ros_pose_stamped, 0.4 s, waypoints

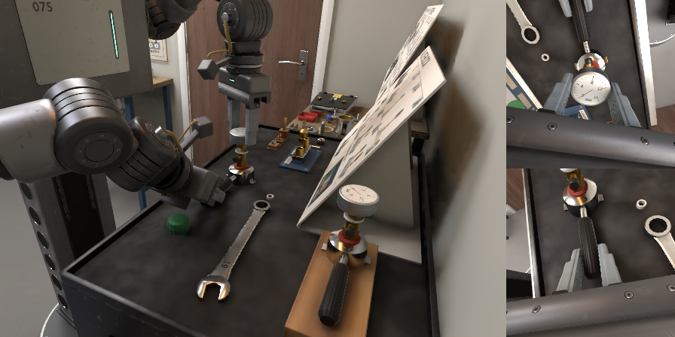R 499 -10 17, -7 74 -67, 100 8 -1, 22. L 492 91 103, 1 -1 -100, -93 36 -1, 49. Camera 845 -392 337, -49 74 -46, 82 57 4
right_pose: {position: {x: 0.4992, y: -0.0102, z: 0.0172}, orientation: {x: -0.621, y: -0.670, z: -0.273, w: 0.302}}
right_gripper: {position: 0.0223}
left_pose: {position: {x: 0.4916, y: 0.0914, z: 0.1034}, orientation: {x: -0.565, y: 0.825, z: -0.004, w: 0.001}}
left_gripper: {position: 0.0485}

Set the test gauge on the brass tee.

right_pose: {position: {x: 0.4993, y: -0.0102, z: 0.0178}, orientation: {x: -0.620, y: -0.671, z: -0.273, w: 0.301}}
right_gripper: {position: 0.0102}
left_pose: {position: {x: 0.4918, y: 0.0911, z: 0.1026}, orientation: {x: -0.149, y: 0.989, z: -0.001, w: 0.001}}
left_gripper: {position: 0.0406}
